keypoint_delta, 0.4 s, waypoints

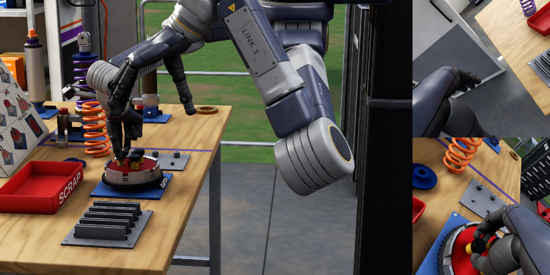R -214 515 1592, 1 100 1, 18 -1 98, 21, tips 13 29 124, 24 65 125, 6 65 125, -10 40 60, -22 40 54. L -87 275 1087, 0 100 0, 99 0 -15, 96, tips 15 12 123, 21 -106 124, 4 -106 125, -13 -107 122, -28 -104 102. Base. Camera 603, 0 29 96, 100 1 0

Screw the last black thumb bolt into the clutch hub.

R500500501534499501465500497t501497500i499503500m500501500r500500502l501500502 L501500500499500500499500500 B500500500
